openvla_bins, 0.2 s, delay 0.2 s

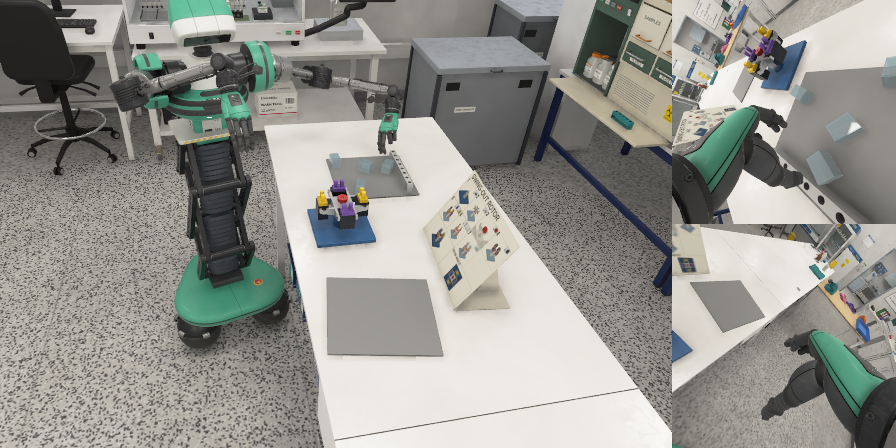R -278 -258 1601, -5 79 61, 46 56 -69, 96, tips 15 -12 123, 21 106 124, 4 106 125, -13 107 122, -28 104 102. L 211 -326 2235, 13 83 54, 40 -54 74, 76, tips 15 -1 124, 24 -92 126, 6 -92 125, -10 -40 66, -21 -40 59. Base. Camera 1245, 5 -79 -61

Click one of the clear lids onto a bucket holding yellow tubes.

128 128 128 128 128 128 255 128 128 128 128 128 128 128 128 128 128 128 128 128 128 128 128 142 142 128 129 127 202 128 128 128 128 128 128 128 128 128 128 128 128 128 128 128 128 128 128
